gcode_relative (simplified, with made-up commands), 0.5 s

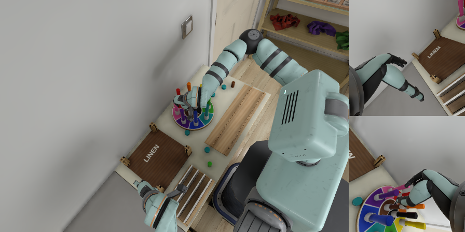R 536 -35 929, 3 -13 -99, 100 6 2, 21, tips 13 16 105, 13 63 105, 6 38 55. L 397 329 1006, 0 0 -100, -100 0 0, 81, tips 13 10 103, 18 -89 104, 3 -90 105. Base. Camera 223 294 1684, 37 -32 -87, -80 -59 -12

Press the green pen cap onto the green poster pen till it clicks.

T1 G91 G1 X-84.8 Y44.5 Z1.2 A-0.3 B0.4 C19.9 S26.3
T1 M100 (index) -0.1 -1.3 -0.4
T1 M100 (middle) 0.0 -0.7 4.1
